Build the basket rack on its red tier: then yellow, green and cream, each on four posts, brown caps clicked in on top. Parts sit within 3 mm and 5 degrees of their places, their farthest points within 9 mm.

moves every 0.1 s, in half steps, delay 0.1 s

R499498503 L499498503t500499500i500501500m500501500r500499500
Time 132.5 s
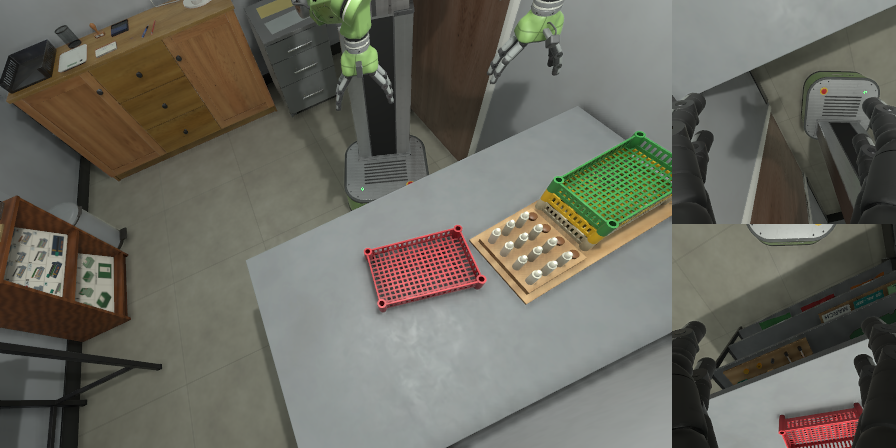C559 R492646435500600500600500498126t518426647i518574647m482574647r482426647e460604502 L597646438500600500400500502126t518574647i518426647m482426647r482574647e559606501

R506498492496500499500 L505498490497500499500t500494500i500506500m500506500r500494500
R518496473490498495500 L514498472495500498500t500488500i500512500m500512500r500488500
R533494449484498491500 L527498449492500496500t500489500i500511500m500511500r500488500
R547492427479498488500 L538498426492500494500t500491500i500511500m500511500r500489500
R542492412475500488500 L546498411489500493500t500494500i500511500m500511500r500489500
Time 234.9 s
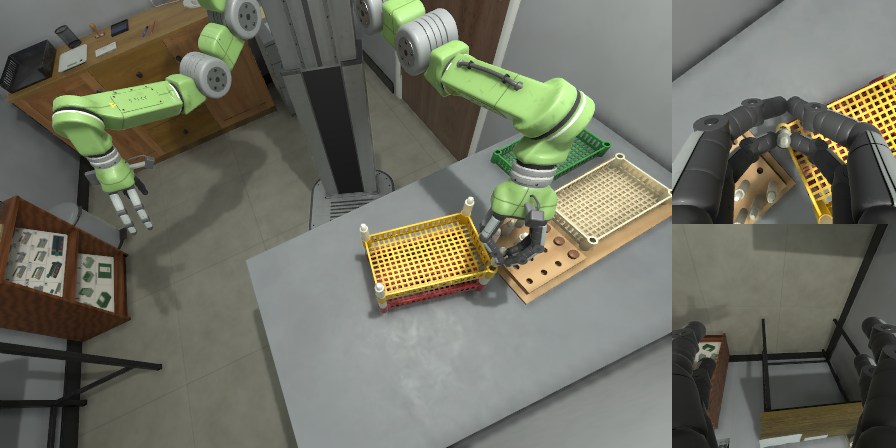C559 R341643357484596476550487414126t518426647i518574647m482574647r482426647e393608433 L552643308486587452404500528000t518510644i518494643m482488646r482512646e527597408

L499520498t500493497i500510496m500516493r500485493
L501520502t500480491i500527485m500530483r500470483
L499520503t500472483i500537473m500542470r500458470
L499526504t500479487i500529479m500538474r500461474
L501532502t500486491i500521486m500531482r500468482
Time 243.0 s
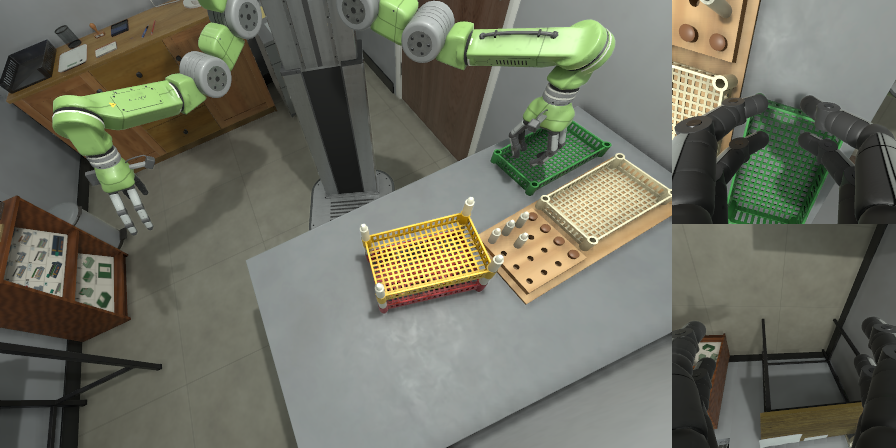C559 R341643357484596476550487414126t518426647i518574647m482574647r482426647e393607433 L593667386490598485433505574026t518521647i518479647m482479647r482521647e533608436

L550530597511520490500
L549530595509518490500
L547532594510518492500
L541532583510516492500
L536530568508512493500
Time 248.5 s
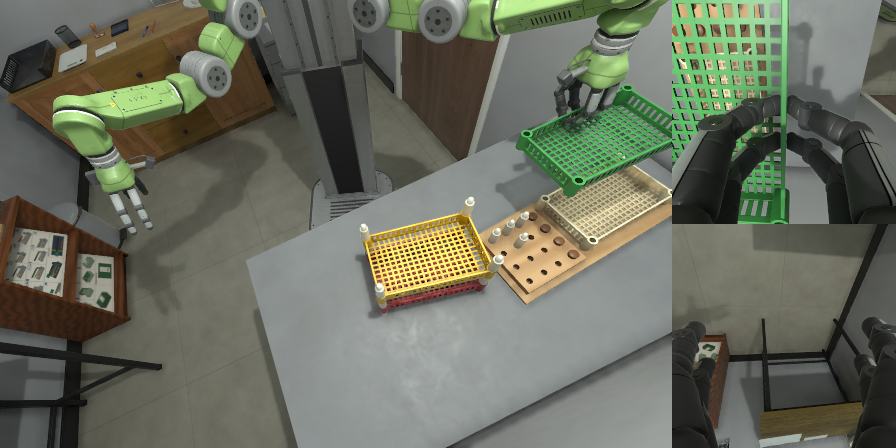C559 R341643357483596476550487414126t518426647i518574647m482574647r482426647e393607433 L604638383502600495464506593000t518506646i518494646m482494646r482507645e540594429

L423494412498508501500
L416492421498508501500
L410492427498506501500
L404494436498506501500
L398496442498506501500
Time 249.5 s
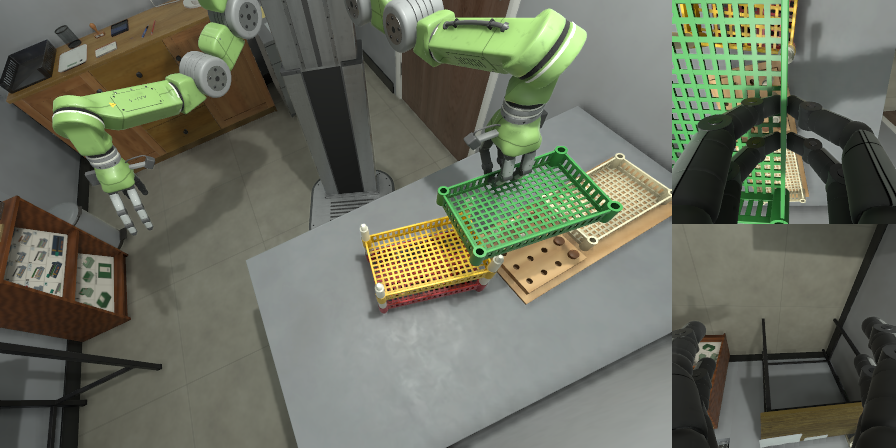C559 R341643357483596476550487414126t518426647i518574647m482574647r482426647e393607433 L555636349502600494475506597000t518506646i518494646m482494646r482507645e522591420

L385496480501506502500
L385498480499506503500
L390500481499506503500
L404508484500506500500
L421512487
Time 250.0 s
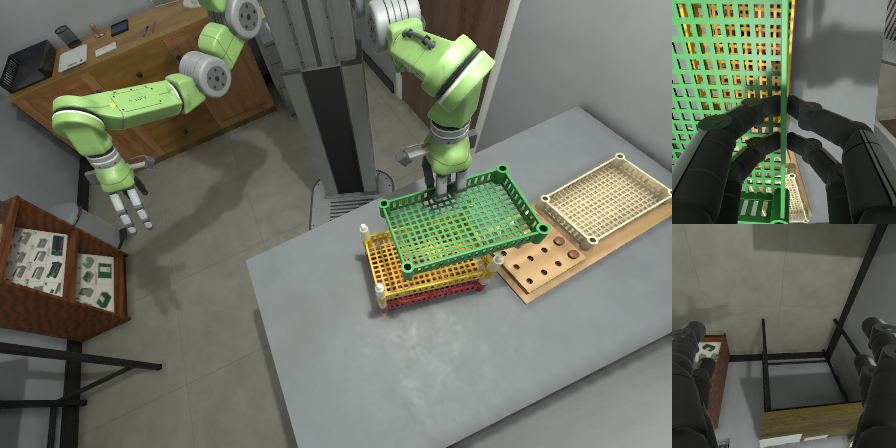C559 R341643357483596476550487414126t518426647i518574647m482574647r482426647e393607433 L526636343502600494480506598000t518506646i518494646m482494646r482507645e512591421

L449518492499502503500
L472518497
L490514501
L498504501
hold
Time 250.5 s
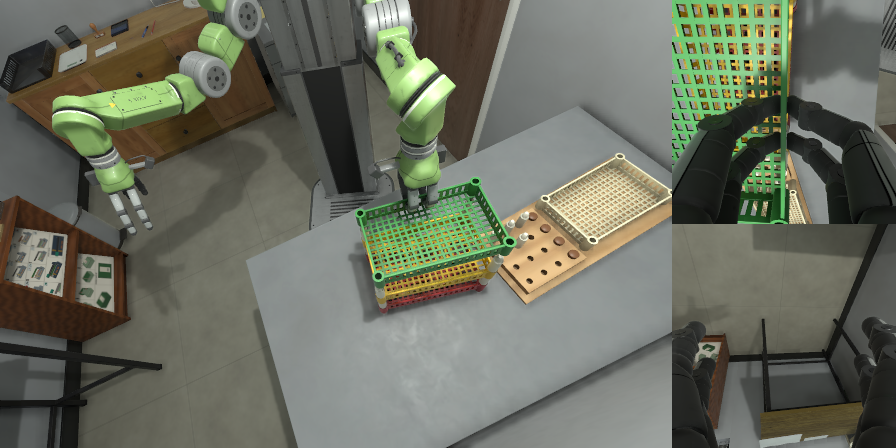C559 R341643357484596476550487414126t518426647i518574647m482574647r482426647e393607433 L516640341501600494481506598000t518506646i518494646m482494646r482507645e509592420

hold
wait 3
L503498503
hold
hold
hold
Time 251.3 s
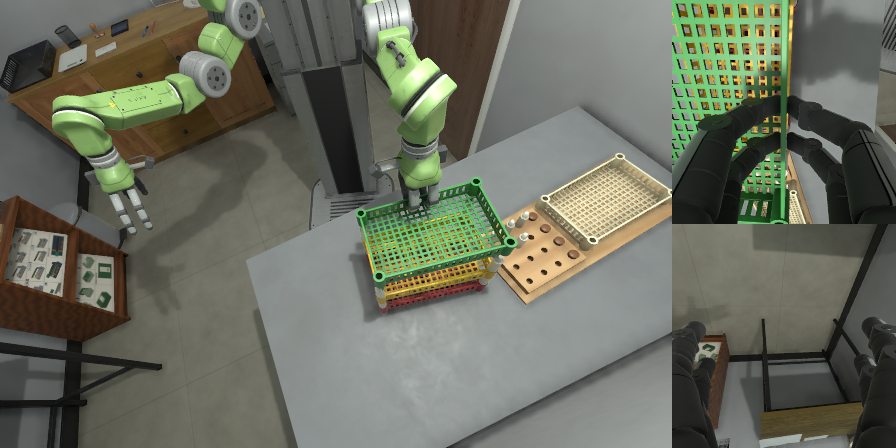C559 R341643357484596476550487414126t518426647i518574647m482574647r482426647e393607433 L516640341501600494481506598000t518506646i518494646m482494646r482507645e509592420

L501510502500502500500
L501520502500504500500
Re499498498 L501524502e501524496
Re499496498 L501520502500502500500e501524496
L501514502501500502500
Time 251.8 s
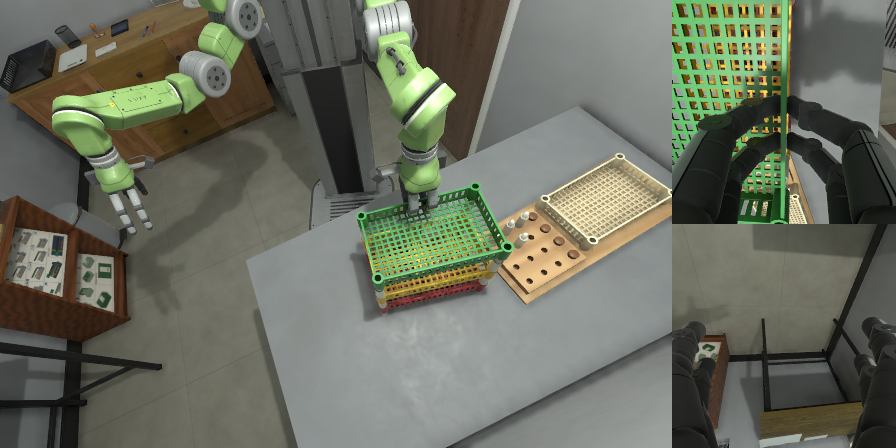C559 R341643357484596476550487414126t518426647i518574647m482574647r482426647e393607433 L516644341501600494483506598000t518506646i518494646m482494646r482507645e509595420

L501510502503500501500
L501512504504500501500
L501512502504500501500
L502504499503500501500
hold
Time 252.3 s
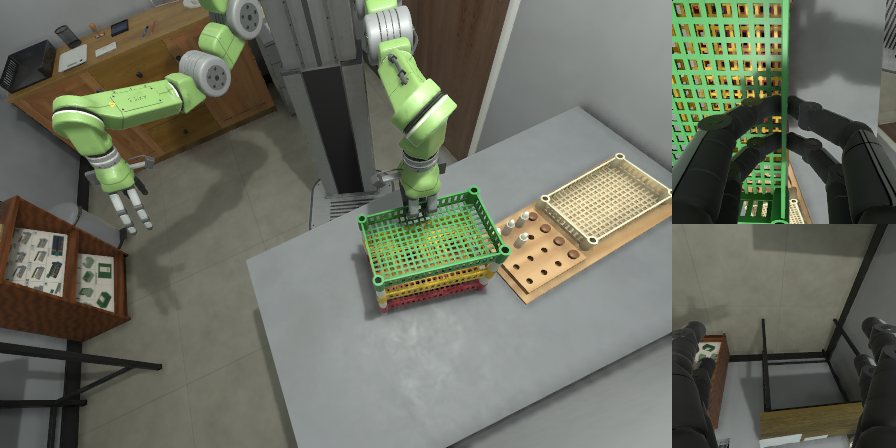C559 R341643357484596476550487414126t518426647i518574647m482574647r482426647e393607433 L516647341500600497483503599000t518506646i518494646m482494646r482507645e509596419

L501500504
hold
Lt500476485i500536475m500534477r500467478
Lt500491496i500514494m500513494r500487494
Lt500501500i500499500m500499500r500500501
L501498502t500501500r500501500
Lt500501499i500499499m500499499r500501499
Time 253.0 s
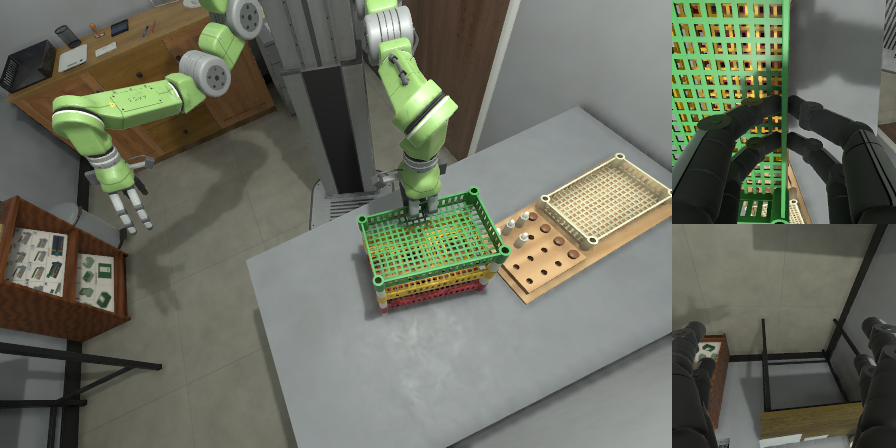C559 R341643357484596476550487414126t518426647i518574647m482574647r482426647e393607433 L517647341500600498483502599000t518507646i518493647m482493646r482508646e509596419

Lt500502499i500499499m500499499r500501499
Lt500505500i500494500m500494500r500505500
Lt500512500i500487500m500487500r500513500
Lt500510500i500489500m500489500r500511500
Lt500506500m500493500r500507500
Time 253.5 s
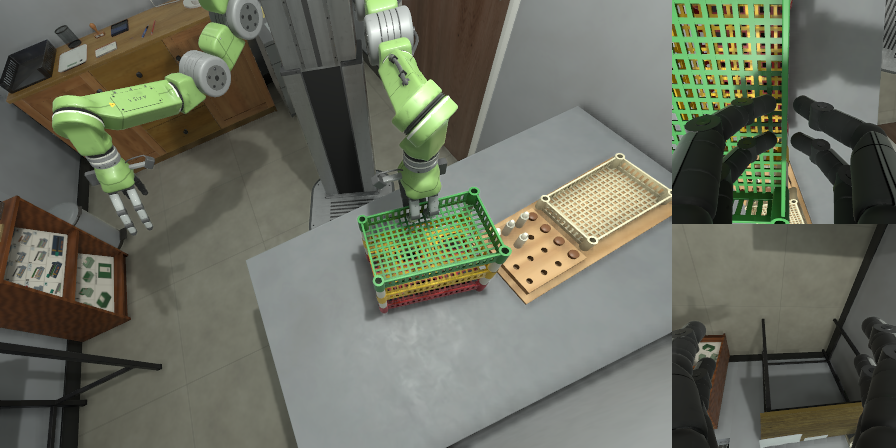C559 R341643357484596476550487414126t518426647i518574647m482574647r482426647e393607433 L517647341500600498483502599013t518515646i518486647m482486646r482514646e509596419

Li500498500
Lt500500501
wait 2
L501496502
L501476502
L502452499
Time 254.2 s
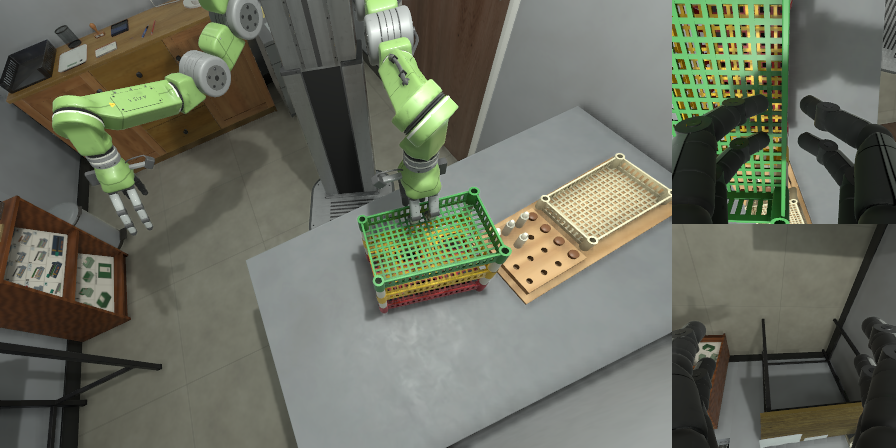C559 R341643357484596476550487414126t518426647i518574647m482574647r482426647e393607433 L517646341500600498483502599025t518521647i518479646m482479646r482521646e509596418

L504434480500500500500
L509434457502500499500
L515466427504498499500
L516508412
L514546430502498499500
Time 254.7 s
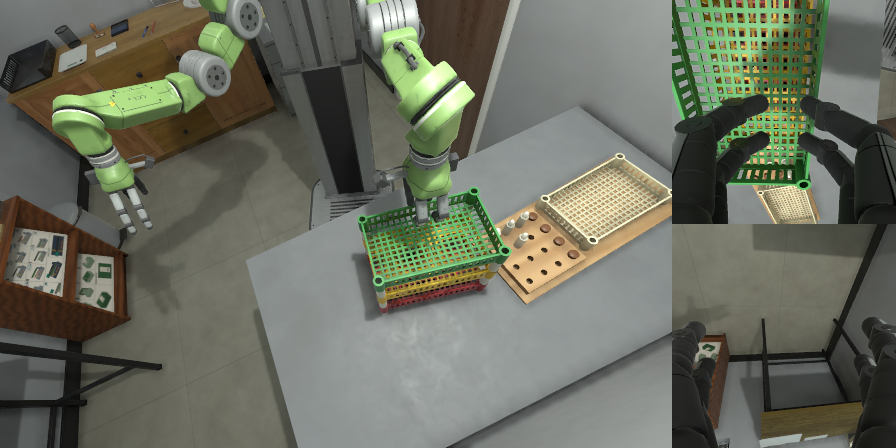C559 R341643357484596476550487414126t518426647i518574647m482574647r482426647e393607433 L519635330500600500482500598025t518521647i518479646m482479646r482521646e510587408

L508564461
L503560490
L501544504
L500532506
L499532504
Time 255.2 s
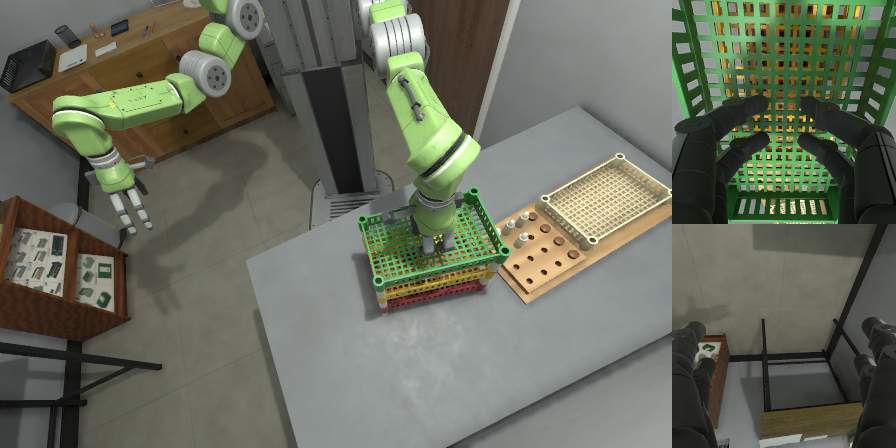C559 R341643357484596476550487414126t518426647i518574647m482574647r482426647e393607433 L520647323500600501482499598025t518521647i518479646m482479646r482521646e512590399

L500528500
L500526500
L501526504
Lr500500501
Lt500501501m500500501r500500501
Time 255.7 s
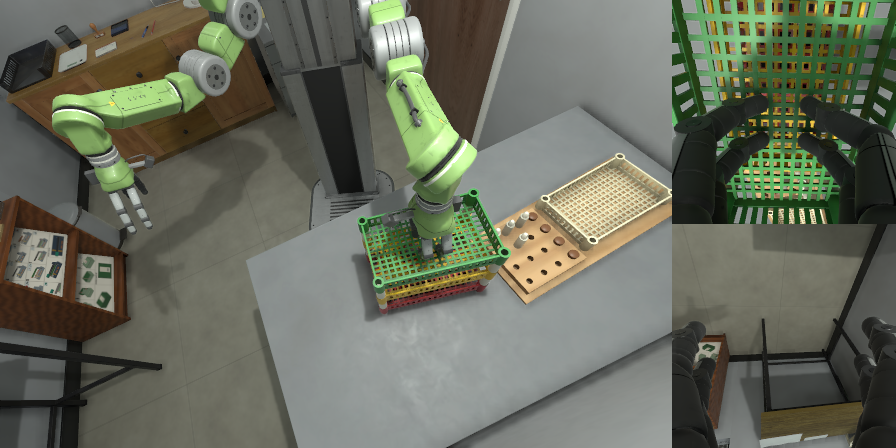C559 R341643358484596475550486414126t518426647i518574647m482574647r482426647e393607433 L520650323500600499482501598025t518520646i518479646m482479646r482521646e512592399

hold
L501524504
L501514504i500499501r500500501
L502502506m500499501
L499484504r500500501
L497466503501500502500r500500501
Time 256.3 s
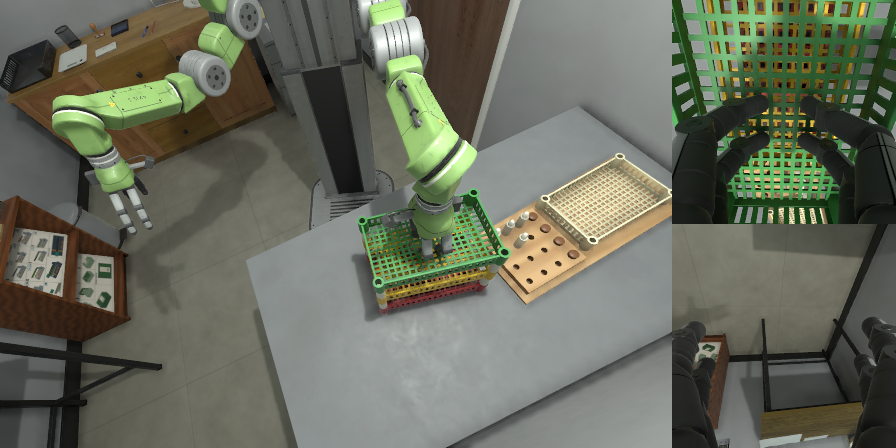C559 R341643357484596476550487414126t518426647i518574647m482574647r482426647e393607433 L520650322500600500482500598025t518521647i518479647m482479647r482521647e512592399

L484446501499502509500
L469438502497504516500r500500499
L461442498496504520500m500501499r500500499
L463454496499504522500i500501499
L471468495499502517500
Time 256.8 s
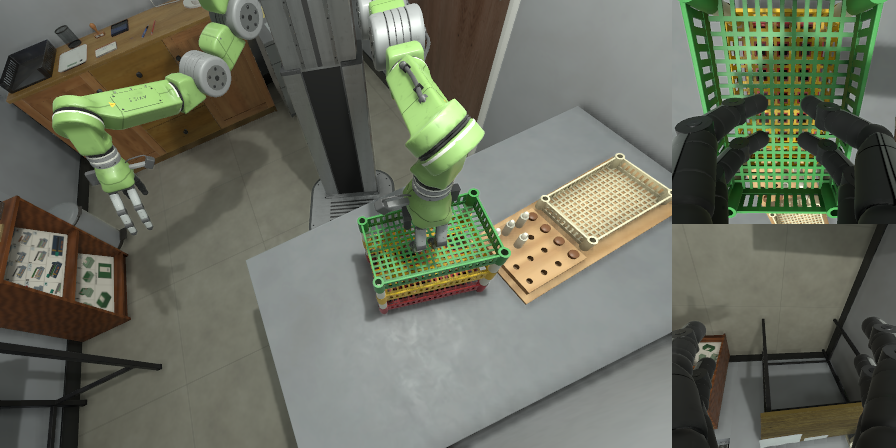C559 R341643357484596476550487414126t518426647i518574647m482574647r482426647e393607433 L514638322491600498484500599027t518521647i518478647m482479647r482521647e512586399

Re499498498 L482480496498502511500e502498493
L491490499
hold
L499498504501500502500
hold
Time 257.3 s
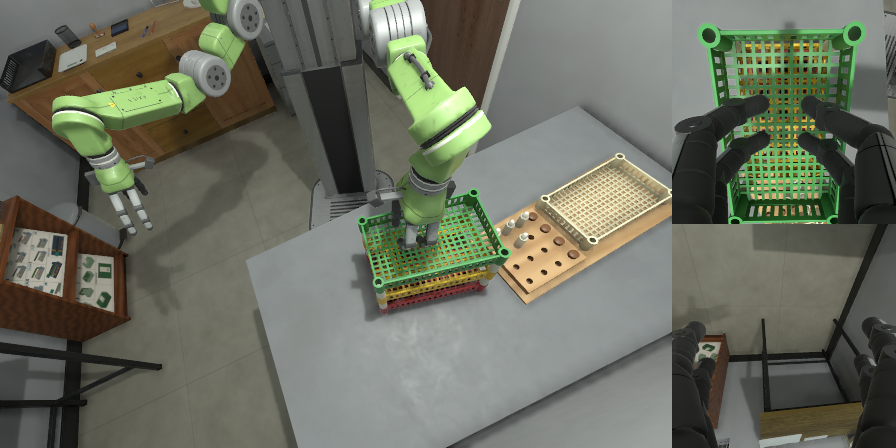C559 R341643357484596476550487414126t518426647i518574647m482574647r482426647e393607433 L510633321483598498486500599026t518521647i518480646m482480646r482521646e512584398

hold
hold
B500506502
B499517506
B497530511
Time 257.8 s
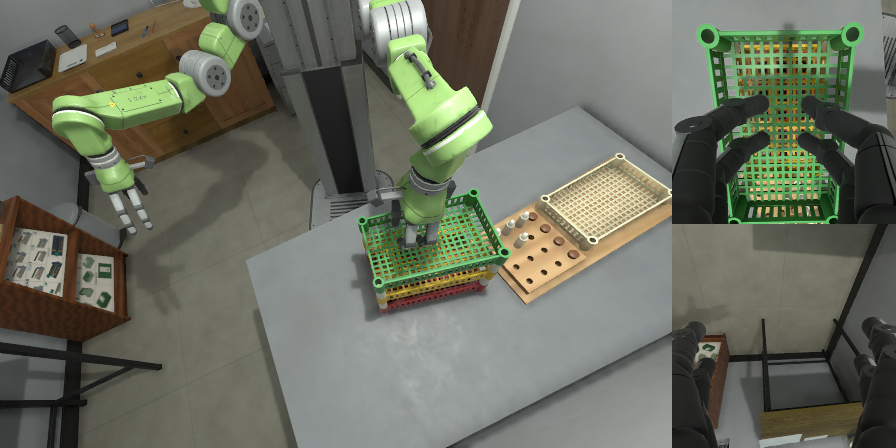C559 R341643357484596476550487414126t518426647i518574647m482574647r482426647e394607433 L510633321482598498486499599026t518521647i518480646m482480646r482521646e513584398

B495541515
B494550519
B494557521
B493562523
B493563523
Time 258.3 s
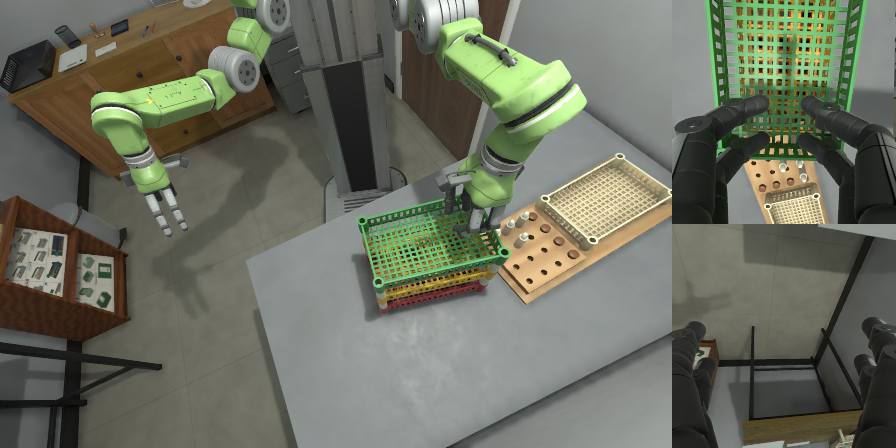C559 R370643353485596475555487417126t518426647i518574647m482574647r482426647e418607432 L540634326482598497480499598026t518521647i518480646m482480646r482521646e538584404

B493562523
B494557522
B494552520
B495543516
B497533512
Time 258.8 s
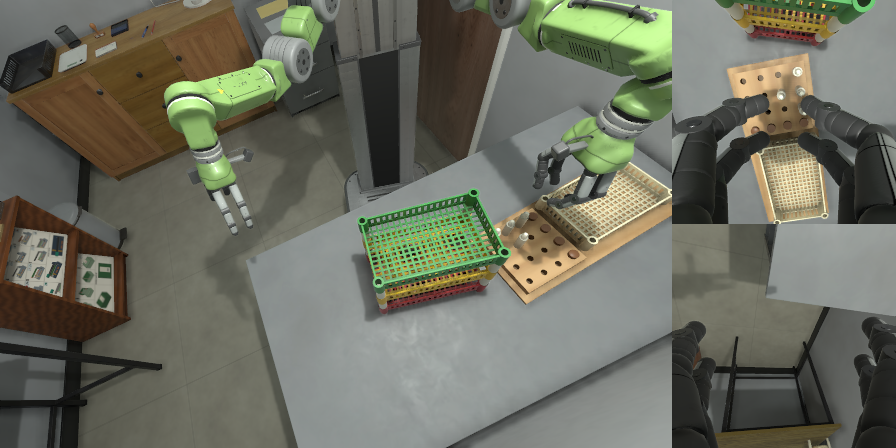C559 R407643350487596474560487421126t518426647i518574647m482574647r482426647e451607432 L579634336482598496473499596026t518521647i518480646m482480646r482521646e574584414

B498521508
B499510504
hold
hold
hold
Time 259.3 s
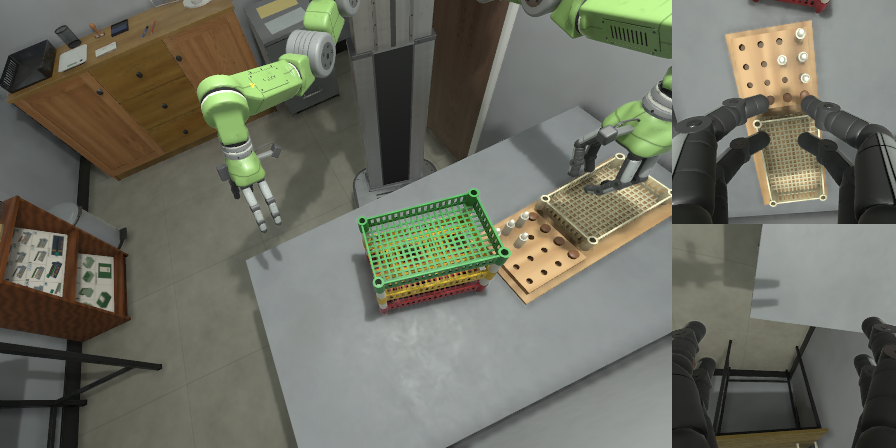C559 R424643350487596473563487423126t518426647i518574647m482574647r482426647e462607432 L596634341482598495470499595026t518521647i518480646m482480646r482521646e585584417

hold
hold
Re501488502 L498520501498502507500
L482544496496502512500
L465572491494504519500
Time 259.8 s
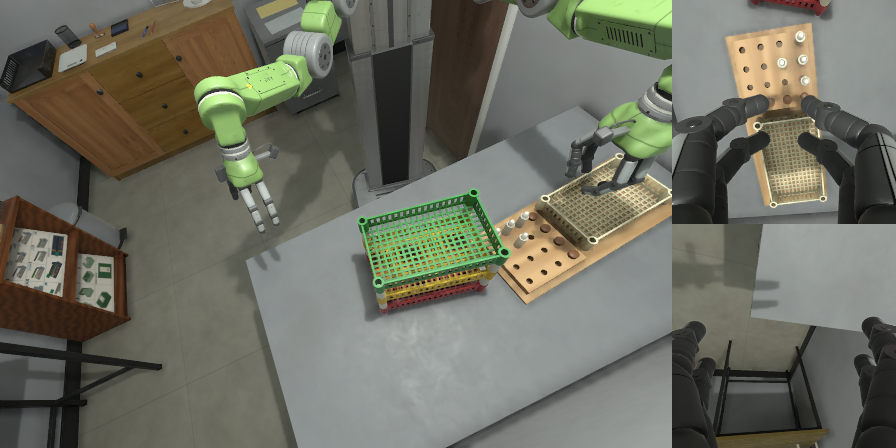C559 R423643349488596473563487423126t518426647i518574647m482574647r482426647e462606433 L594635340481598495470499596026t518521647i518480646m482480646r482521646e585584417

L456590488492504526500
L452600485491504529500
L455602486491504529500
L463594490491504524500
L472578493492504520500
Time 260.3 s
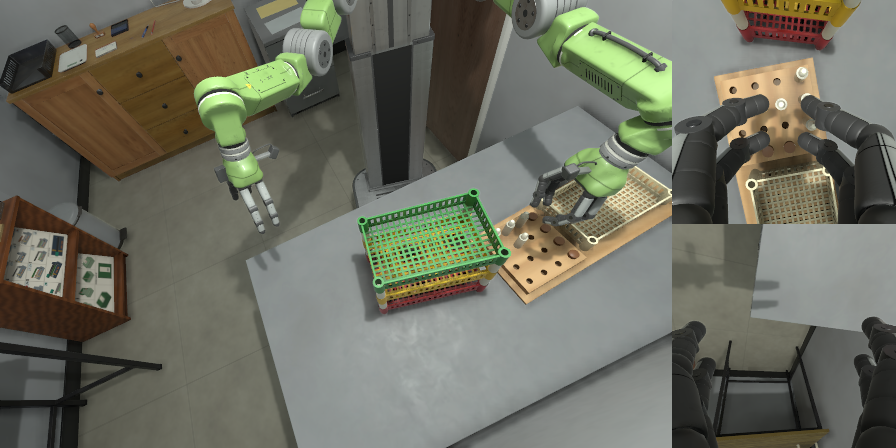C559 R422643349488596473563487423126t518426647i518574647m482574647r482426647e462605433 L583657336461592491474499597026t518521647i518479646m482480646r482521646e586595417

L482558496494502513500
L489538498496500508500
L496518499
hold
hold
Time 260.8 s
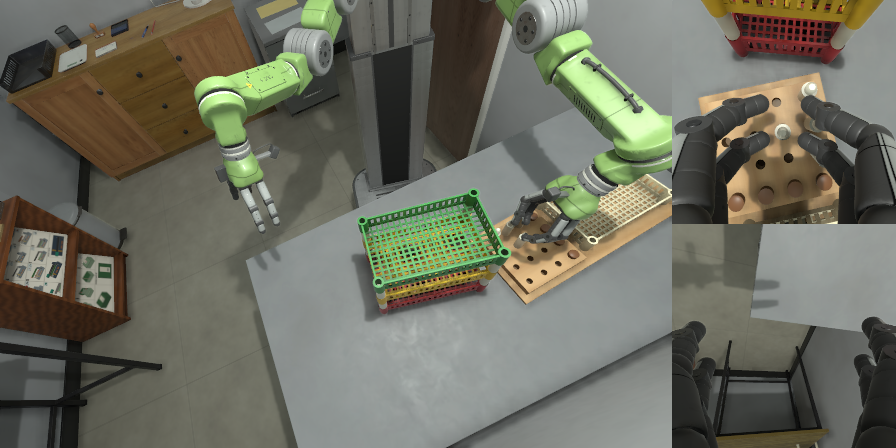C559 R423643349488596473563487423126t518426647i518574647m482574647r482426647e462605433 L579671335451586488476500597026t518521647i518479646m482480646r482521646e587600415

hold
L497516503t500494499i500504500m500504500r500495500
L494532502
L494534502t500494499m500504500
L501524502t500496500i500504500m500504500r500495500
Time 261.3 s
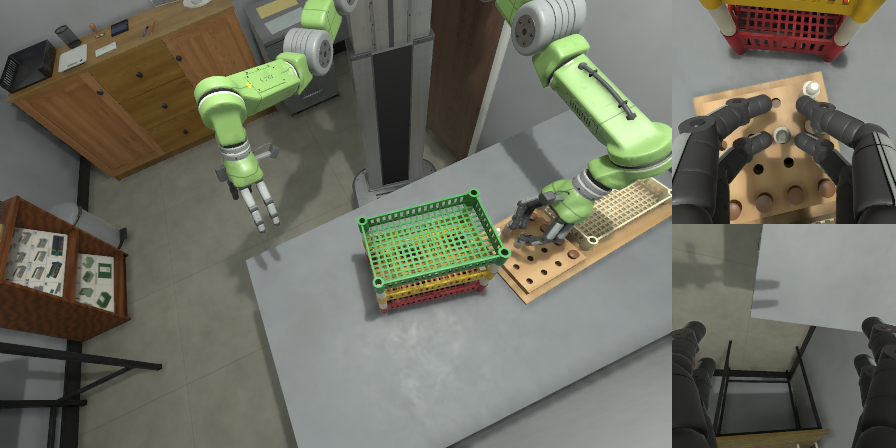C559 R423643349488596473563487423126t518426647i518574647m482574647r482426647e462605433 L578675335451586488476500597018t518516646i518483646m482483646r482517646e587601414

L501514504t500496500i500504500m500504500r500495500
Li500504500m500504500
Lt500497499i500504498m500505498r500495498
Lt500490496i500515494m500516493r500484493
Lt500483491i500525487m500526486r500474486
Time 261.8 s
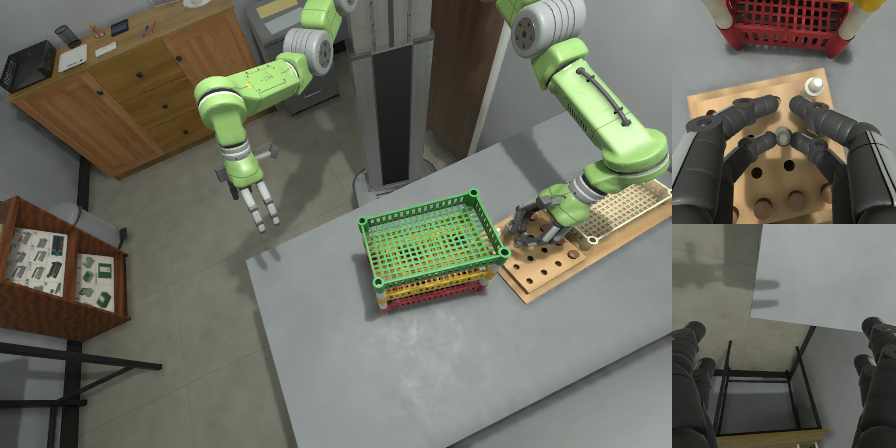C559 R423643349488596473563487423126t518426647i518574647m482574647r482426647e462605433 L578678335451587488476500597008t518512646i518487646m482487646r482513647e587602414

L500496500t500484492i500522488m500527486r500473485
L500480500t500491495i500513493m500521489r500478489
L501460502t500499499i500503499m500512495r500488495
L499438504t500506501i500493502m500502499r500498499
L499422503t500505501
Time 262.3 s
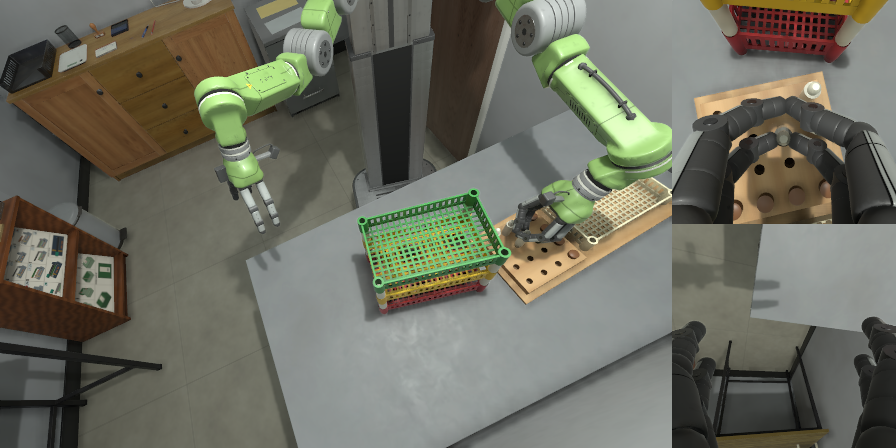C559 R423643349488596473563487423126t518426647i518574647m482574647r482426647e462605433 L578674334451587488476500597000t518507644i518495643m482488645r482511646e587601414

L494404502t500503501i500494502r500497499
L492392503t500494498i500508497m500514495r500486494
L488386502t500482491i500524487m500528485r500472484
L482388502t500474484i500535475m500540472r500460471
L473390503t500481488i500526482m500535477r500464476
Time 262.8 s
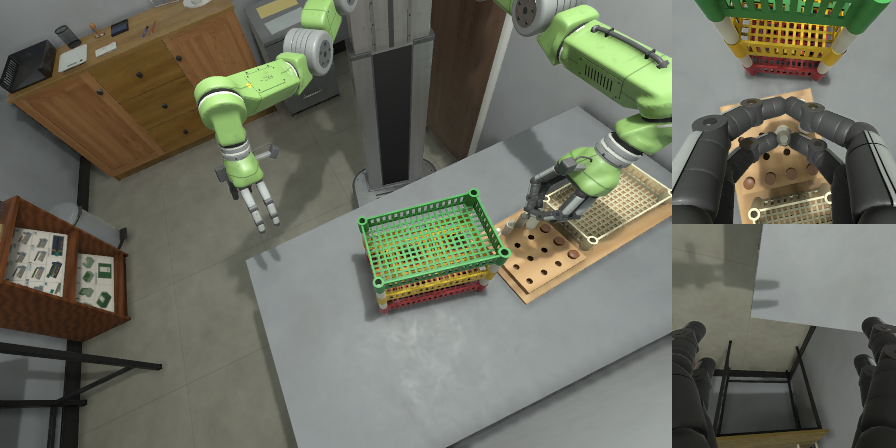C559 R423643349488596473563487423126t518426647i518574647m482574647r482426647e462605433 L576647335452587487475501597000t518506643i518495642m482488645r482511646e585593417

L463392502t500489493i500517490m500528484r500472484e485454494
Re499496498 L448400503t500496497i500508496m500519491r500480491e481472494
L431412502t500502500i500498501m500510496r500490496e474476492
Re499504498 L412438503t500507502i500491503m500502499r500497499e465480495
L397460501i500491503e460484499
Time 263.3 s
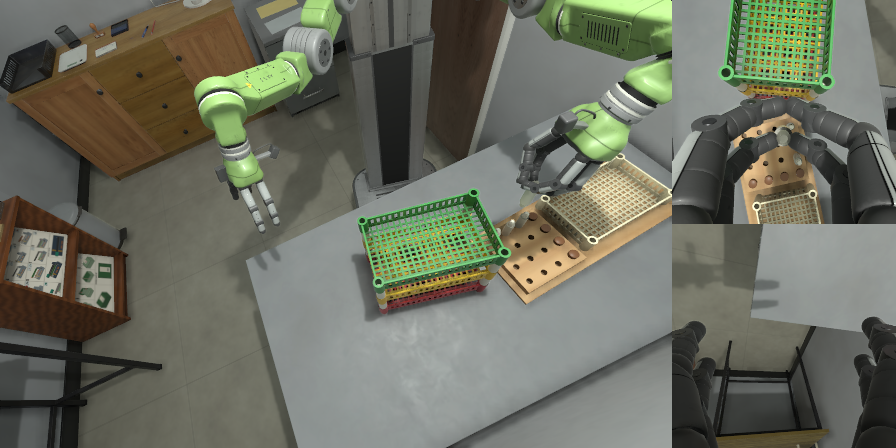C559 R423643349488596473563487423126t518426647i518574647m482574647r482426647e462604433 L565624335452587488476500597000t518507643i518495642m482488645r482511646e581584417

L389482504t500499500i500501500m500509496r500490496e458496500
L389486502t500484493i500521489m500527486r500474486e455500498
Re499500498 L387492503t500473484i500536475m500540473r500460472e456504494
L389492502t500477485i500532476m500542470r500459469e456500494
Re499496498 L389492502t500484490i500523485m500536478r500465477e454500490
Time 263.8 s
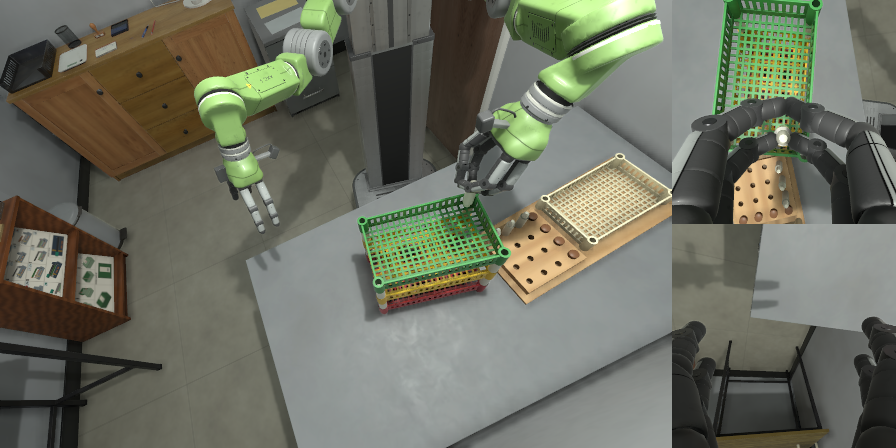C559 R423643349488596473563487423126t518426647i518574647m482574647r482426647e462605433 L534618334452587488476500597000t518505642i518496641m482488645r482511645e569582417

L389492504t500491494i500515491m500528484r500472484
L387492505t500497498i500506497m500519491r500481491
L389492502t500504501i500496502m500510496r500490496
L391496501t500508503i500489504m500502499r500498499
L395498502i500490504
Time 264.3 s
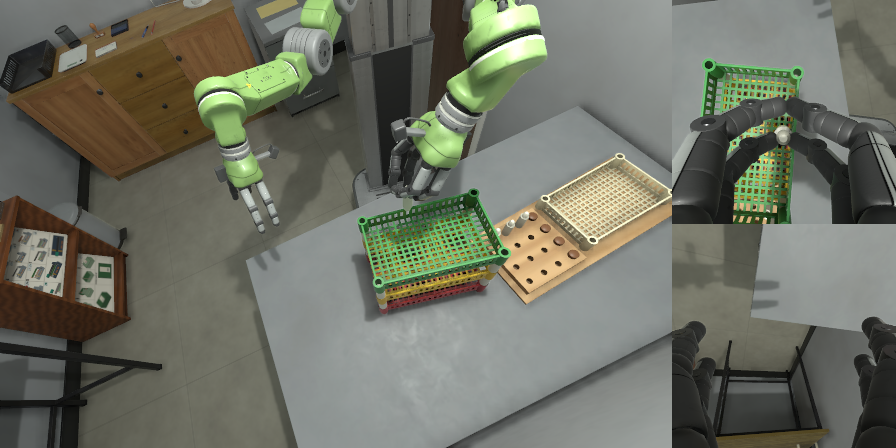C559 R423643349488596473563487423126t518426647i518574647m482574647r482426647e462605433 L505617334452587488476500597000t518509643i518494642m482488646r482511646e557581415

L410504503t500499500i500501500m500510496r500490496
L427510504t500483491i500523487m500528485r500472484
L453516503t500472483i500538474m500541472r500459471
L475518502t500477485m500541470r500458469
L492512503t500484490i500522485m500535477r500464476
